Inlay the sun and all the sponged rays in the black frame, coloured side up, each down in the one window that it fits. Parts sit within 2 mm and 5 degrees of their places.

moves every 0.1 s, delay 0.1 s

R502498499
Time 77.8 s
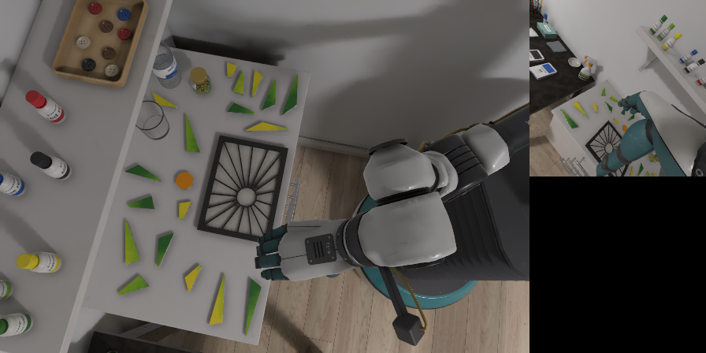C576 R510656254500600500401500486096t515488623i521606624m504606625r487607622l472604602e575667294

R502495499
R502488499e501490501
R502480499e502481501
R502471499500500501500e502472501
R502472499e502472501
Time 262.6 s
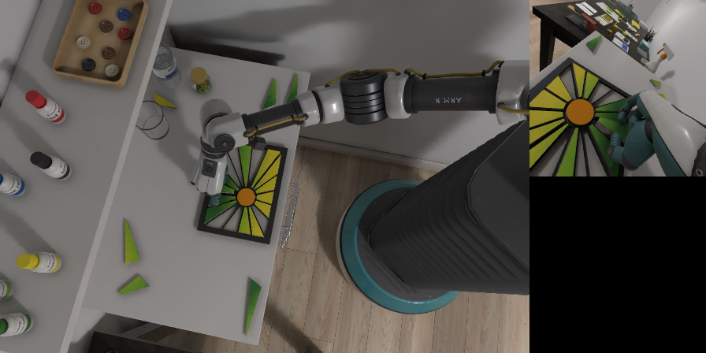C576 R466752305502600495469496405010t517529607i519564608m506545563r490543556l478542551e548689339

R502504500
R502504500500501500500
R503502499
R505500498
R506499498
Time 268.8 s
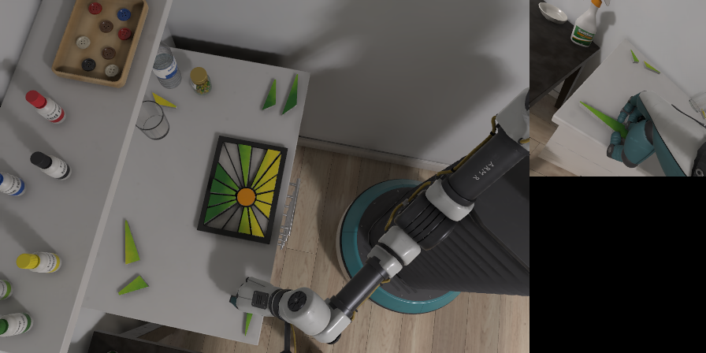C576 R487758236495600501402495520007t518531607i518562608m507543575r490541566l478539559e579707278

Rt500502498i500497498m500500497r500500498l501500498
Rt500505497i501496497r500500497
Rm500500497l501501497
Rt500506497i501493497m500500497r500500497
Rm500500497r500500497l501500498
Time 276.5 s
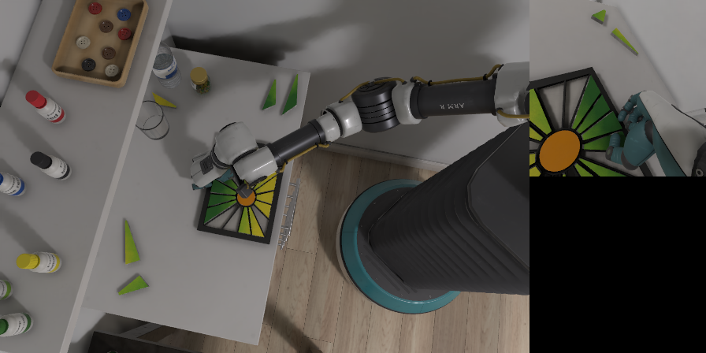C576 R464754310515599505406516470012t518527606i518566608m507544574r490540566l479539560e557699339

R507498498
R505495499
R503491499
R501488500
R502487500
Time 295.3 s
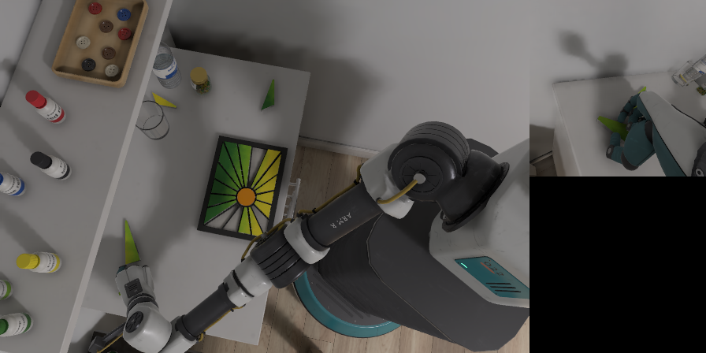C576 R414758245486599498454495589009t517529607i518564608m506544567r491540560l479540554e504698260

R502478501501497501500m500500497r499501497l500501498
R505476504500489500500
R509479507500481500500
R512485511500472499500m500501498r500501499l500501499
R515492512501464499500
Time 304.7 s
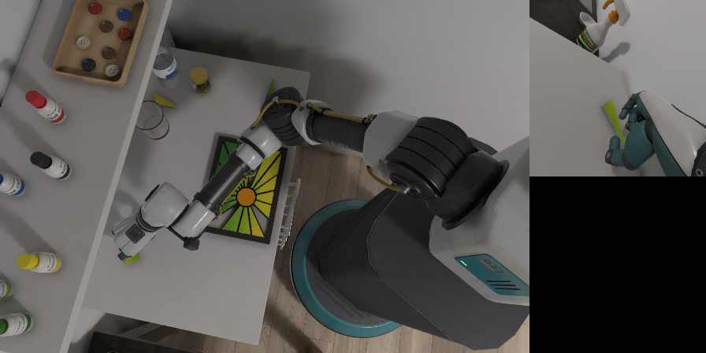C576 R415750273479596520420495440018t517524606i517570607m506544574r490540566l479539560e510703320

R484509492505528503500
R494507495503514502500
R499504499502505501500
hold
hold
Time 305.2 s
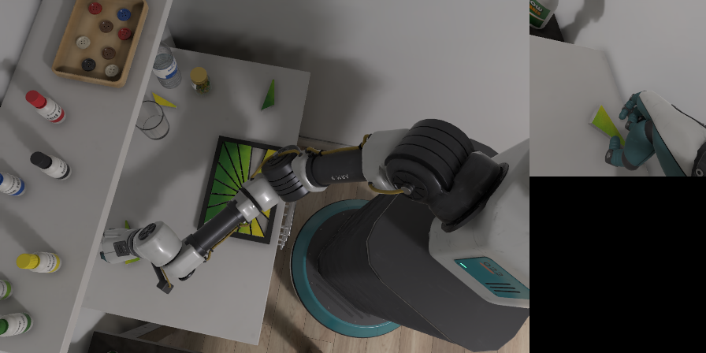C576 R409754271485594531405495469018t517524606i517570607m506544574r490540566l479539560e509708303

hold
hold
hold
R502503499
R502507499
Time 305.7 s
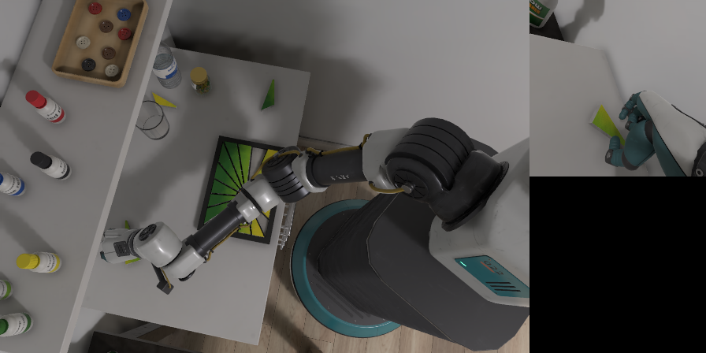C576 R409755271485594531405495469018t517524606i517570607m506544574r490540566l479539560e510708303

R502509499
R501507499
R501504499
R501501500
hold
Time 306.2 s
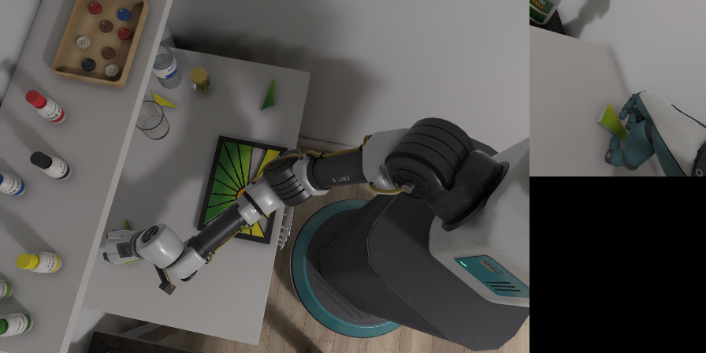C576 R409759271485594531405495469018t517524606i517570607m506544574r490540566l479539560e510709301

R502499500
Rt501505500i501490501
hold
Ri501495500
Rt500498500
Rt500501499i501497498m500500499r500500499l500500499
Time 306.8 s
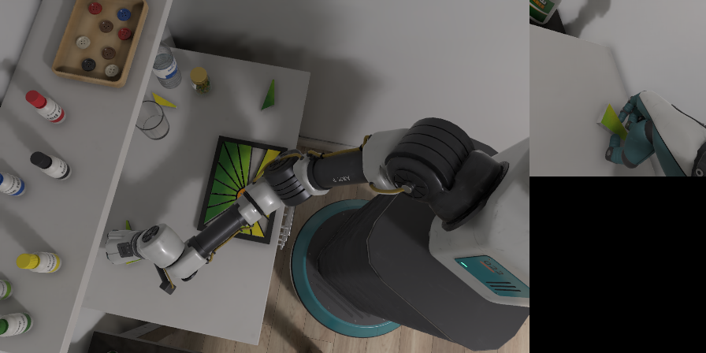C576 R409759271485594531405495469012t517527607i518564608m506544574r490540566l479539560e510709301

Rt500503498i501494497m500500497r500500497l500500497
Rt500506498
Rm500500497r500500497
Rt501506498i501493498m500500497r500500497l501500498
Rm500500497l501501498
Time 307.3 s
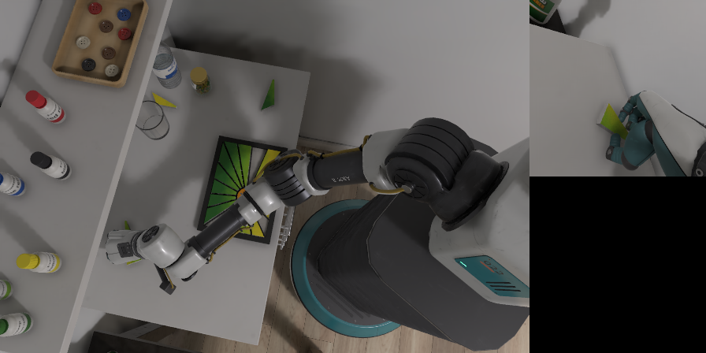C576 R409759271485594531405495469010t517528606i518563608m506544570r490540562l479539557e510709301

Rt500505498m500500497r500500497l501501498
Rm500500497r500500497l500500498
hold
R501496500m500500497r499501497l500500498
R501487500500499500500
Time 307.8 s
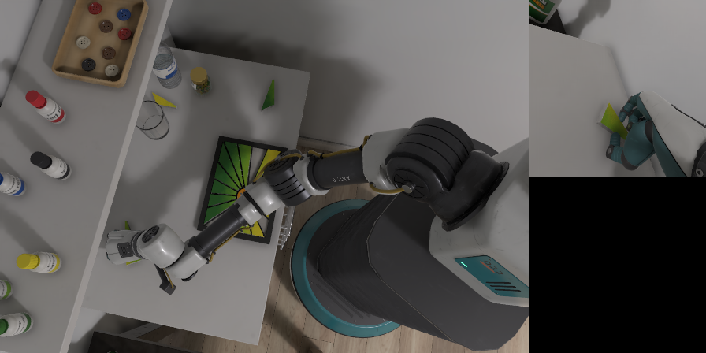C576 R409759271485594531405495469010t518529607i518563608m506544566r491540559l479540554e510709301

R502476501500497500500
R506472503500486500500m500501498r500501499l500501498
R510475507500474500500
R514484509499463499500
R516491510499457499500r500501499l500501499
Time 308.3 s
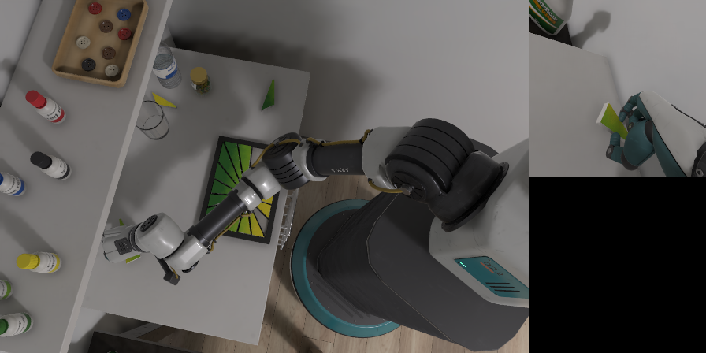C576 R411749272478594527415495448010t518529607i518564608m506545563r490541557l478541551e509703320

R516496509499459499500
R513497508499464499500
R511497506499468498500
R510497506499470498500
R509497506500472499500
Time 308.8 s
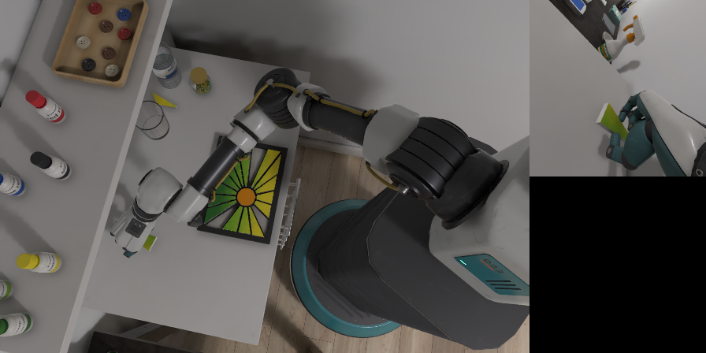C576 R417748276468594509463496407010t518529607i518564608m506545563r490542556l478542551e504682340

R509497507500472499500
R509496507500473499500
R508495506499475499500
R506496503499481499500
R504497501499490500500
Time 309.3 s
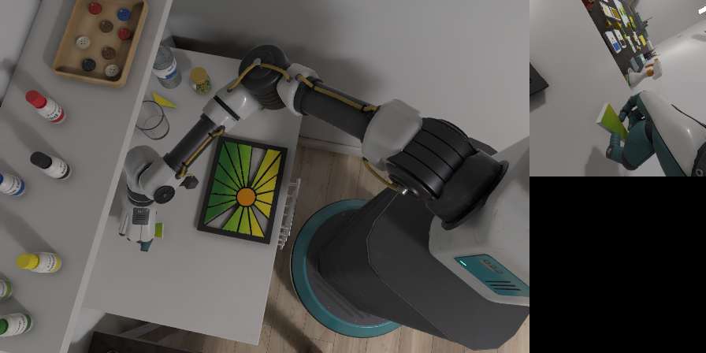C576 R421747279469595494507496400010t518529607i518563608m506545563r490542556l478542551e498673340

hold
hold
hold
hold
hold
B496501497
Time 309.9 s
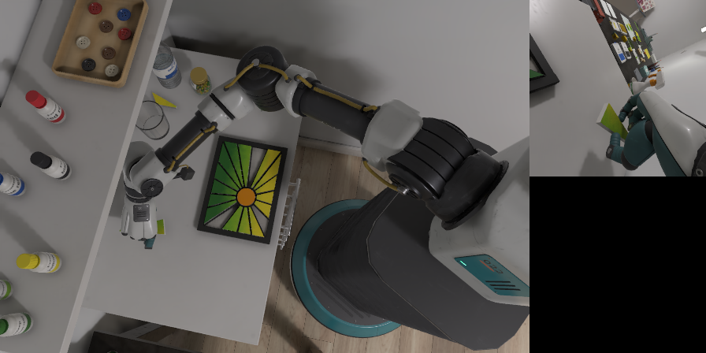C576 R422747279469595492513495401010t518529607i518564608m506545563r490542556l478542551e498673340

B485505489
B471511479
B459517470
B451520464
B451519464
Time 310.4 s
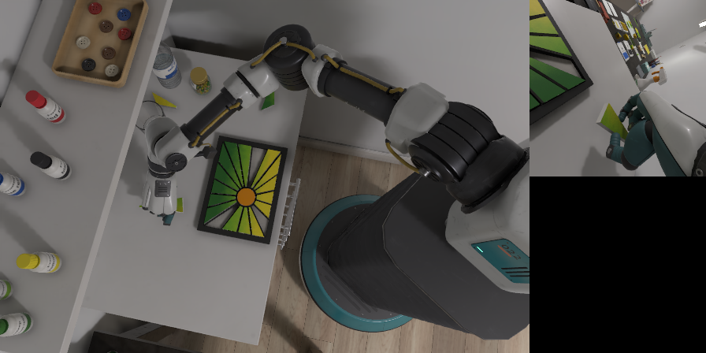C576 R440747301469595494504495400010t518529607i518563608m506545563r490542556l478542551e521671356

R501498500500500500500 B457516469
R496501497 B468512477
B483507487
hold
hold
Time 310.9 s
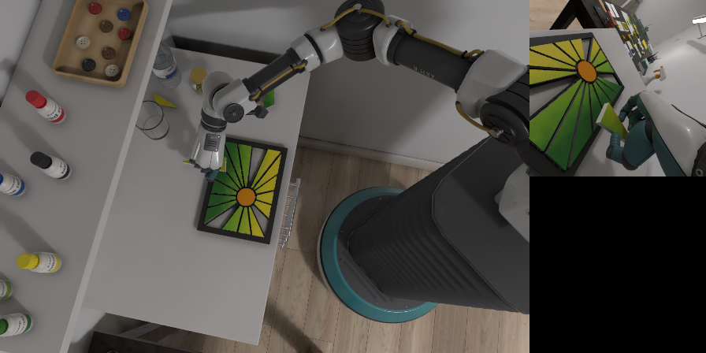C576 R458746319468595496497495400010t518529607i518563608m506545563r490542556l478542551e542675366

hold
hold
hold
hold
hold
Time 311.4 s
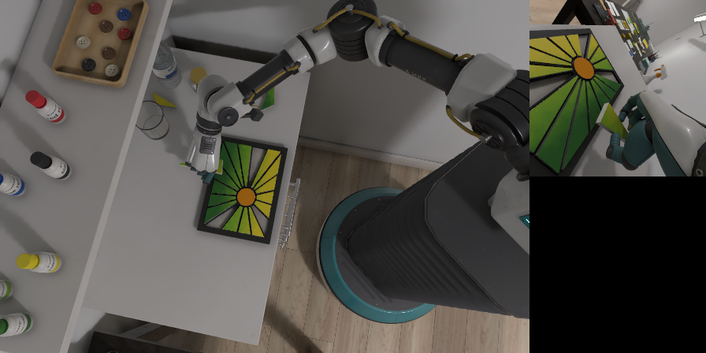C576 R457747319468595497497495400010t518529607i518563608m506545563r490542556l478542551e541673367

hold
hold
R507499500500491500500
R516499502500481500500
R526500504500469499500
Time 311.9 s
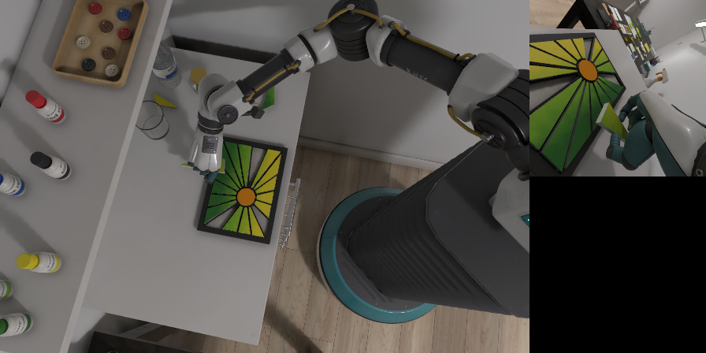C576 R459747319469595493509495401010t518529607i518563608m506545563r490542556l478542551e541672367

R533501505501460499500
R536501505501455499500
R536501506501454499500
R537502505501455498500
R537502505501454498500
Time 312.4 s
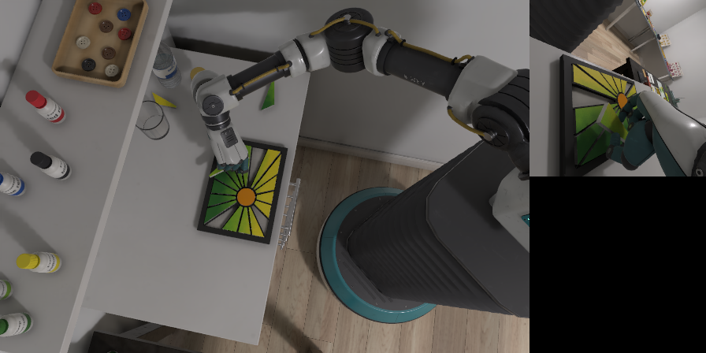C576 R476749321482595475573496432010t518529607i518563608m506545563r490542556l478542551e539678361

R534503505502457499500
R530505504502462499500
R521505502502475499500
R511503501501487499500
R504501500
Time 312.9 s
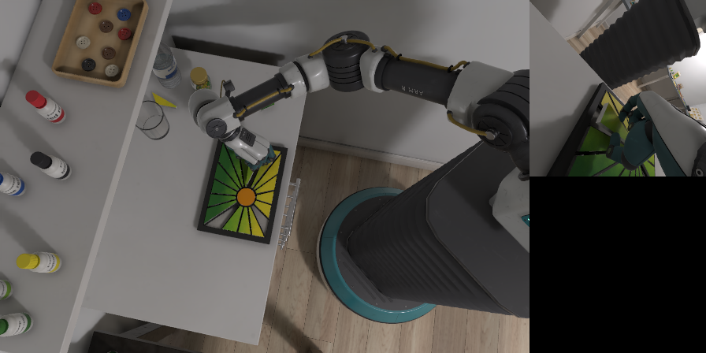C576 R489751323498596471598495479010t518529607i518563608m506545563r490542556l478542551e539685356

R501500500501499500500
hold
R501498499
hold
R502499499
R502502498502501500500
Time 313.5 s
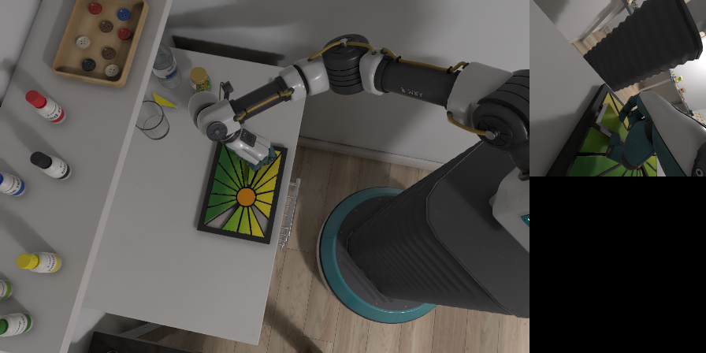C576 R489752323498596472598496479010t518529607i518563608m506545563r490542556l478542551e539686355

R501504498503501500500
R501504498502501500500
R501503498
R500501497
R500500496
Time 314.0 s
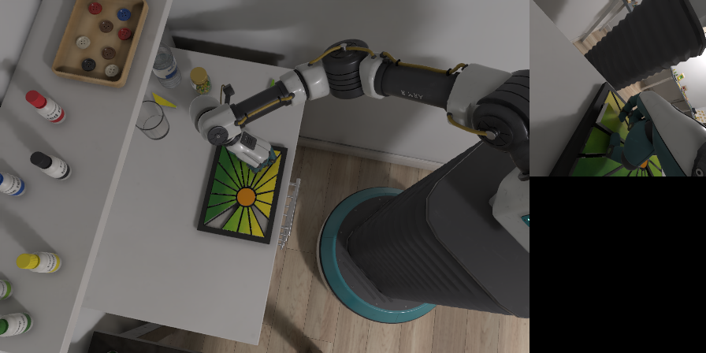C576 R489754322498597474597496478010t518529607i518563608m506545563r490542556l478542551e539688353

R500499496
hold
hold
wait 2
Rt500502499i500496499
Rt499500500i500499500
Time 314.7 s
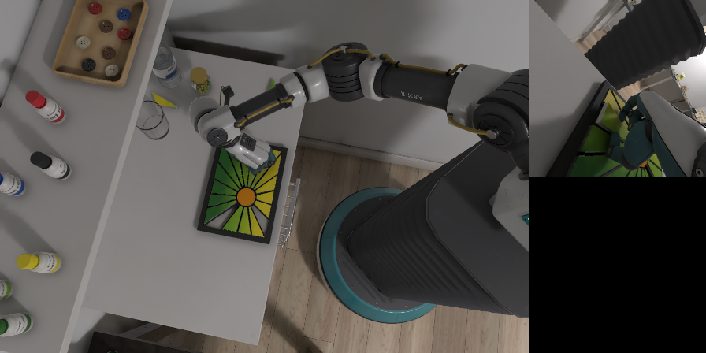C576 R489754322498597474597496478010t518529606i518564608m506545563r490542556l478542551e539689352

Rt500498500i500502500
Rt500495501i500504499
Ri500504500
Rt500497500
Rt499498500i500501500
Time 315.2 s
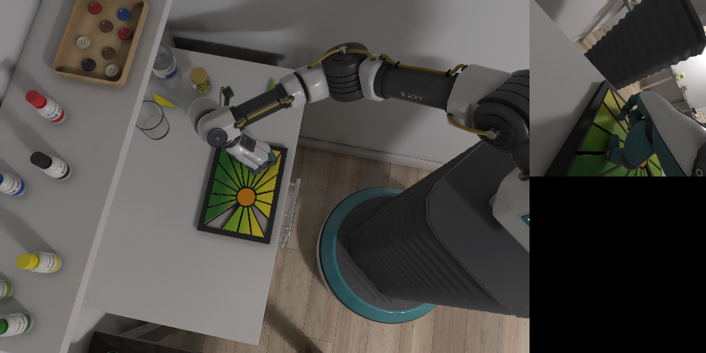C576 R489754321498596474597496478017t518525607i518568608m506545563r490542556l478542551e539689352

Rt499498500
Rt499498500
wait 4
R502498500
hold
Rt501500500
Rt501502500i500501500m500499504r500500503l500498503
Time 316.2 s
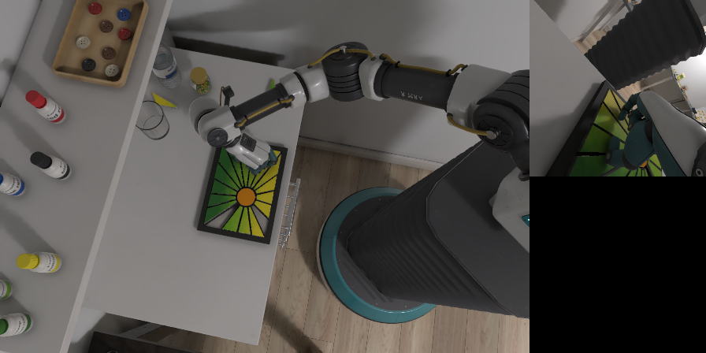C576 R489754321498597474597496478018t517523606i518568608m506545563r490542556l478542551e539689353

Rm500499505
Rt500502500m500499505r500500503l500499503
hold
R502493500r500499502l501500502
R503487504m500500503r500500502l501499502
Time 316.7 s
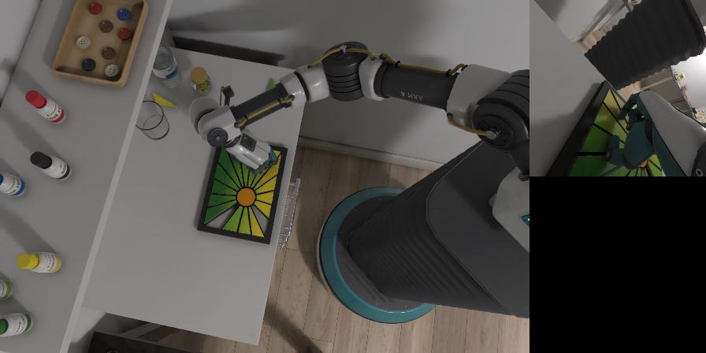C576 R489754321498596474597496478016t517525606i518569608m506544568r490542559l478540554e539688353

R506485519503500499500m500500504r500500502l501499504
R509487537506499498500m500500504r500500502
R513492554508499498500m500500503r500500502l500499502
R515496562509498498500i499500500m500500502r500500502l500500502
R516499566510498497500r500500502
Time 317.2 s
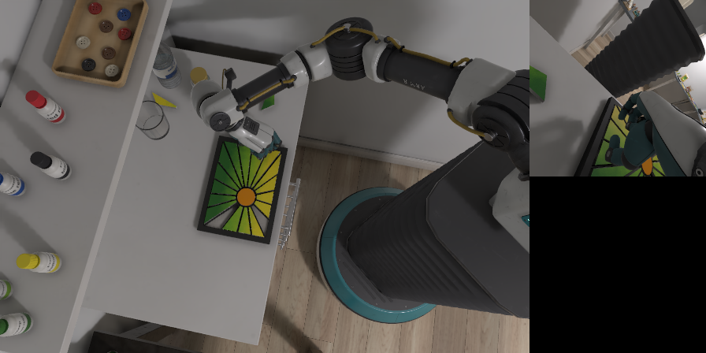C576 R493749338500598482598496478016t517525606i518569608m506543573r490542563l479539558e541675365

R516501565510498497500m500500501
R515505561510499498500r500499501
R513508553509499498500r500499501
R510509535506499499500
R506507516503499499500r500499501
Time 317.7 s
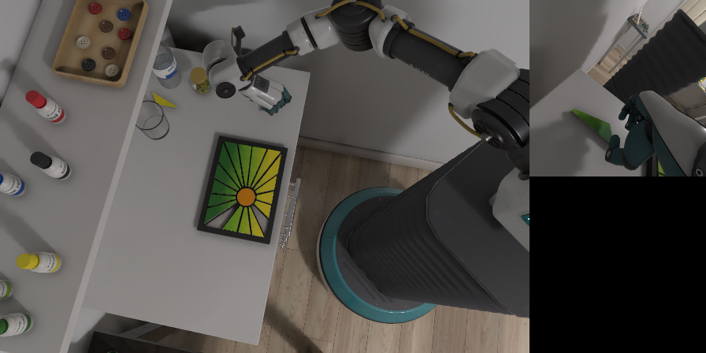C576 R499753369505600497598495480016t517525606i517569608m506543574r490541565l478539559e543670370

R503503503
R502500498
hold
hold
hold
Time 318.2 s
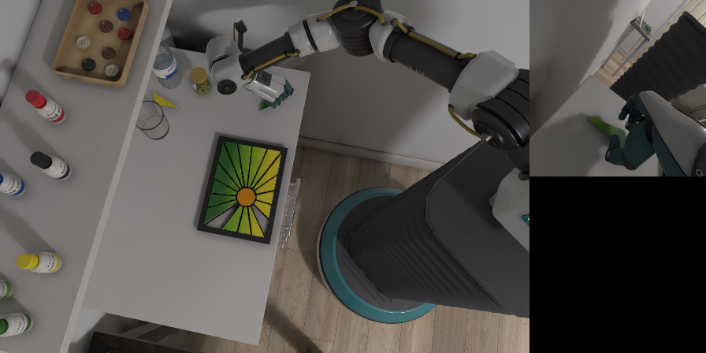C576 R500755371505600499598495481016t517525606i517569608m506543574r490540566l479539559e543672369

hold
hold
R502497498
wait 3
R499499499501498500500
R498500500501497500500
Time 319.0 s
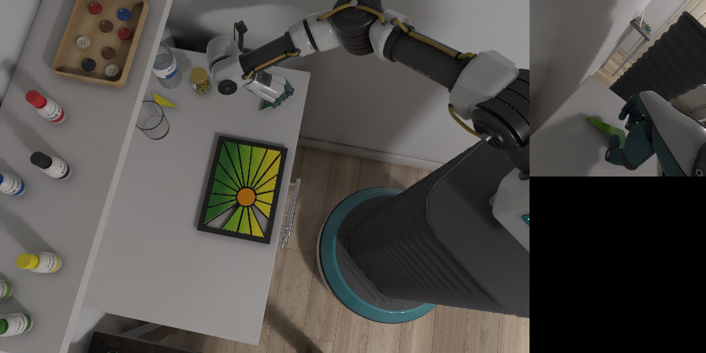C576 R500755371505600499598495481016t517525606i517569608m506543574r490540566l479539559e543672369

R499503499
R500504499500499500500
R502505498
R502504499
R502502499
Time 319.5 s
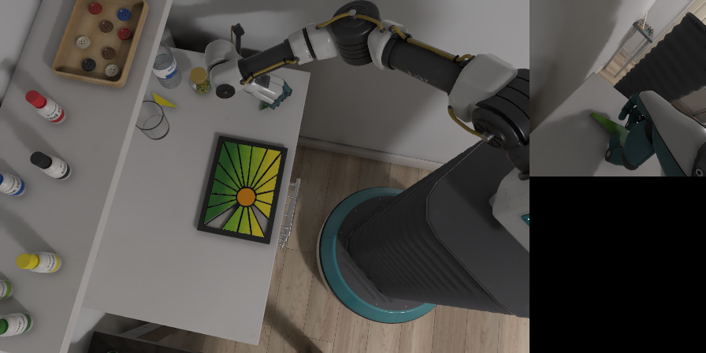C576 R499757371506600499599494484016t517525606i517569608m506543574r490540566l479539559e543677366

R501501499
R501499499
hold
hold
Rt500505500i500495500
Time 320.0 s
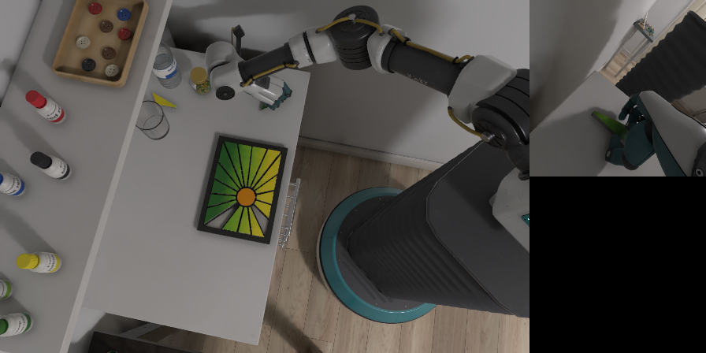C576 R499758371505600499599494484016t517525606i517569608m506543574r490540566l479539559e543678365

hold
Ri501495500
Ri501494500
hold
Rt500498499i500498499
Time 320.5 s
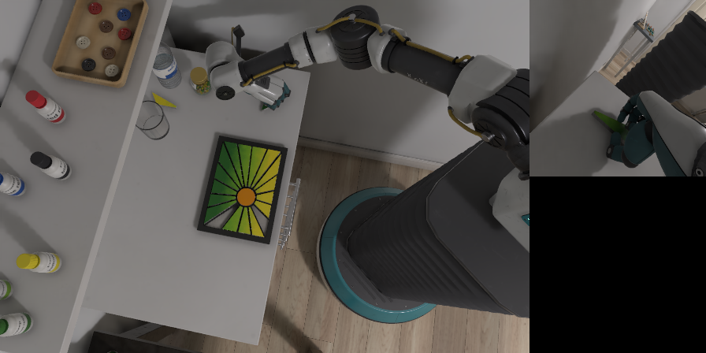C576 R499758371505600499599494484009t517529607i518563609m506543574r490540566l479539559e543678365

Rt500501498i500497497m500500498r500500499l500500499
Rt501505497i501496496m500500497r500500497l501500497
Ri501496498m500500497
Rt500506498i501494498m500500497r500500497
Ri501493498m500500497r500500497l501500498
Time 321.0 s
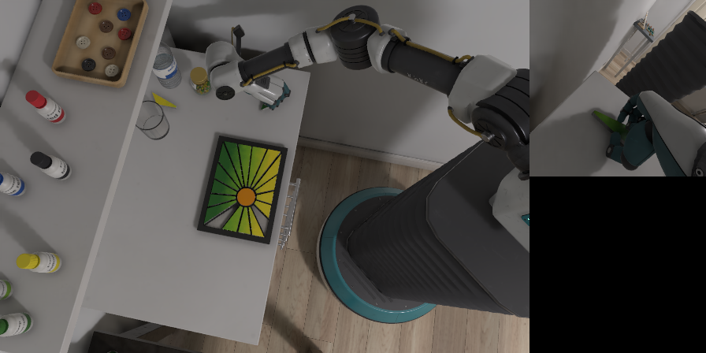C576 R499758371505600499599494484009t518530606i518563608m506543571r490540563l479539557e543678365

Rm500500497l500500498
Rm500500497r500500497l500500498
R502496499m500500497r500500497l500500498
R501487498
R500477495500501501500m500500497r499501498l500501498
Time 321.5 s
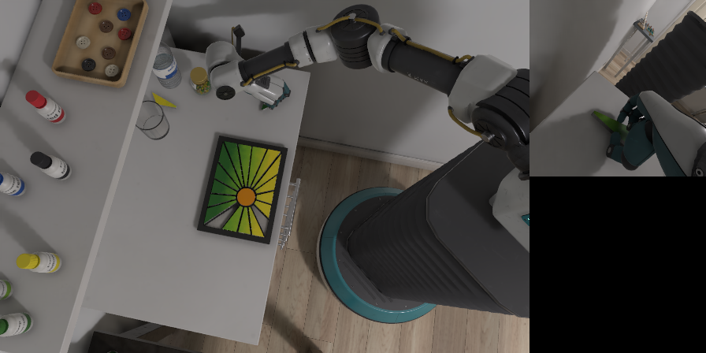C576 R499757371506600499599494484008t518530607i518563608m506544566r491540559l479539553e543677366

R494474479499506501500
R489477462499512500500
R483486447498516500500m500501498r500501499l500501499
R479493438498518501500
R478498434498518501500
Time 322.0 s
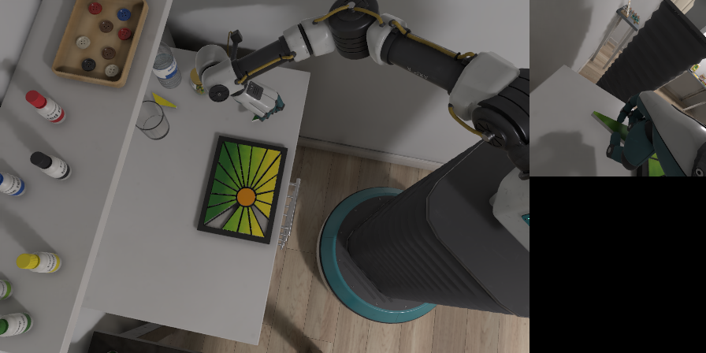C576 R493749353504600496593495465009t518530607i518563608m506544563r490541557l478541552e540674365

R477499434499517501500r500501499l500501499
R478499434499515501500
R478498434498514502500
R478498435498513502500
R477499435499512501500
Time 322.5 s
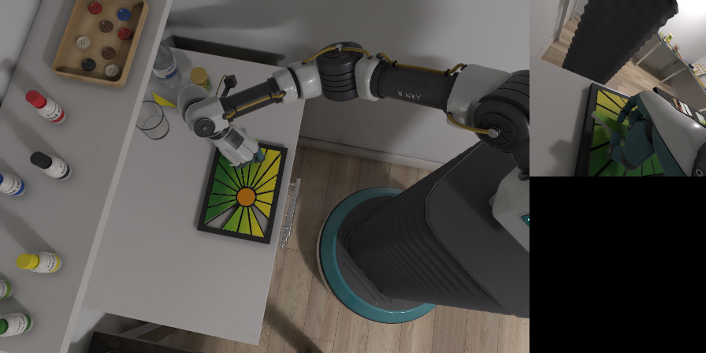C576 R480749320501600494581496442009t518530607i518563608m506545563r490542556l478542551e535688347

R477500435499510501500
R478500435500509501500
R480501440500508502500
R483502447500506501500
R489502465
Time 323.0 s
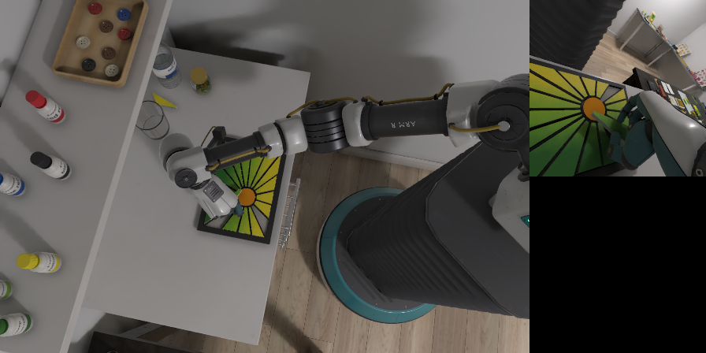C576 R469750289499600493571496430009t518530607i518563608m506545563r490542556l478542551e527692319

R496501483500501501500
R500500496
hold
hold
hold
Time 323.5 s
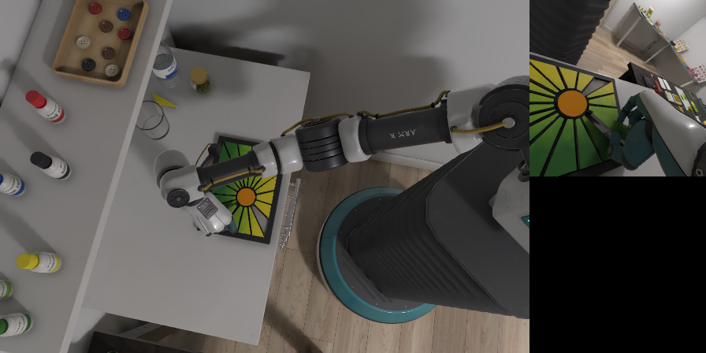C576 R467751285498600493571496430009t518530607i518563608m506545563r490542556l478542551e525691314

hold
hold
R502498501
hold
R502498502
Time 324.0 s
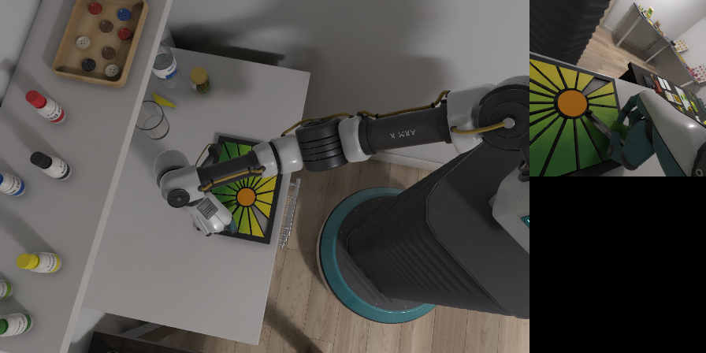C576 R467751285498600493571496430009t518530607i518563608m506545563r490542556l478542551e525691314

hold
hold
hold
R502501499500501500500
R503504499
R503505500
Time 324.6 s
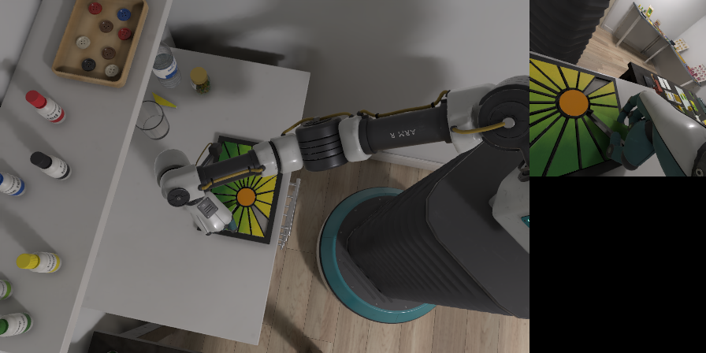C576 R468753285498600493570496429009t518530607i518563608m506545563r490542556l478542551e525691314

R503504500
R503502501
R504500502
R505499503
hold
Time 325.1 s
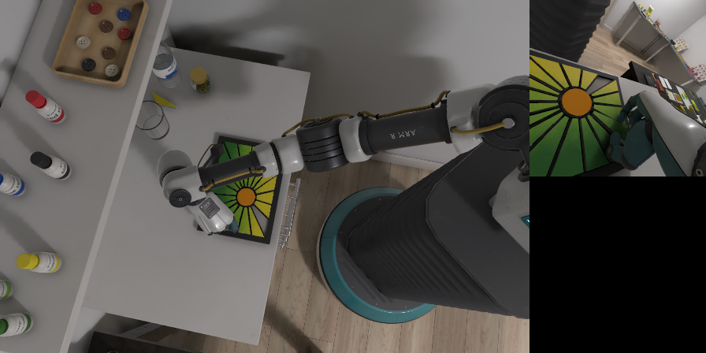C576 R468754286499600493570496429009t518530607i518563608m506545563r490542556l478542551e526692314

R503498501
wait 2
Rt500504498i501494497r500501500
R501498500501500500500t500501499i500498499
Rt500499500i500501500r500499500
Rt500496500i500503500r500499500
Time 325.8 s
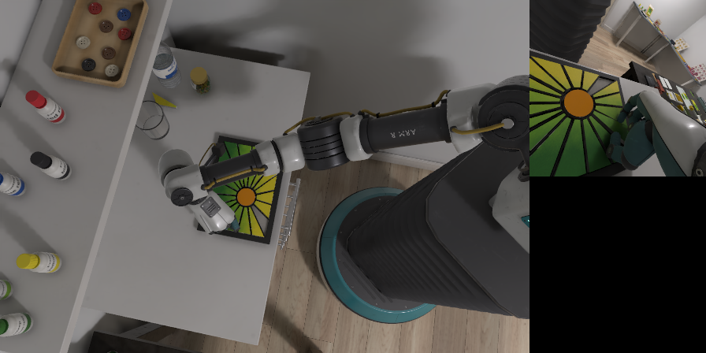C576 R468754286499600494570497429009t518530607i518563608m506545563r490542556l478542551e526692314

Rt500495500i500504500
Rt500497500i500504500m500499503r500499502l500499502
Rm500499507r500499503l500499503
Rm500499509r500499508l501498506
Rl501499503
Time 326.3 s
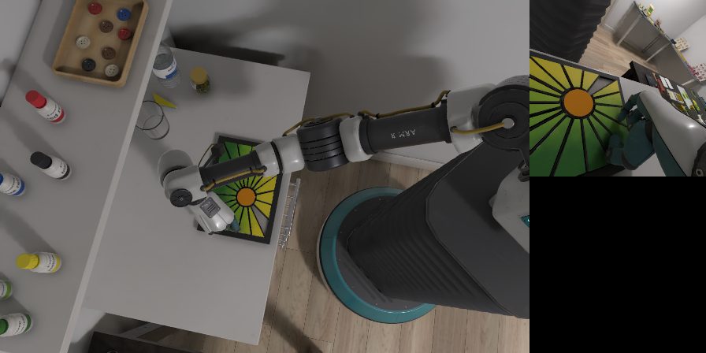C576 R468754286499600494570497429015t518525607i518568608m506543567r490541558l478541553e526692314

Rt499501500m500500505
Ri499500499r500500502l500500502
Rr500500502
hold
Rl500500502
R502494500
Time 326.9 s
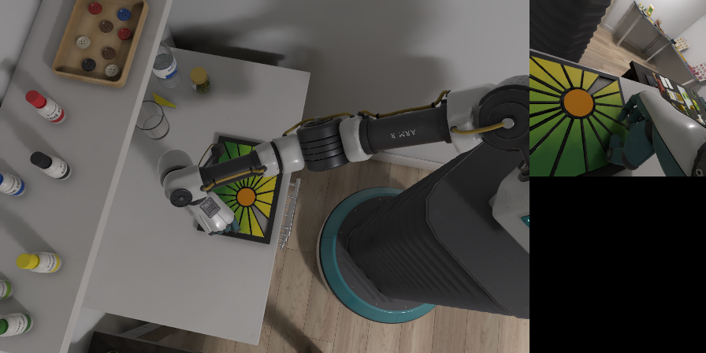C576 R468754286499600494570497429014t517526607i517568607m506543574r490540566l478540558e526692314

R502488500500501500500
R501483503500508500500l501499501
R500483508500519499500
R498486513500531499500
R496491515499539499500
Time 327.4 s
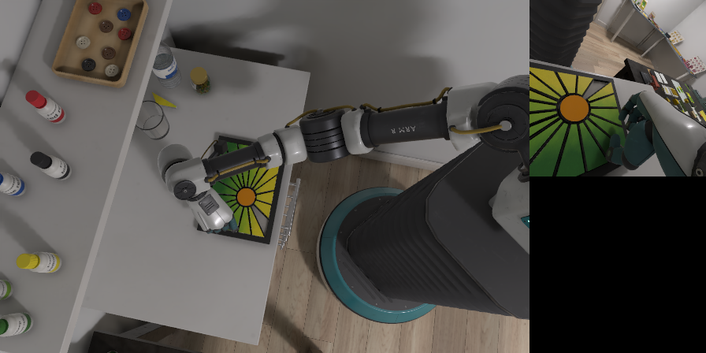C576 R468749288498600495557497418014t517526607i517568607m506543574r490540566l479539560e530694327

R496494516499543500500
R495495516499545500500
R495496516499545500500
R494496516498545500500
R495497515498543500500
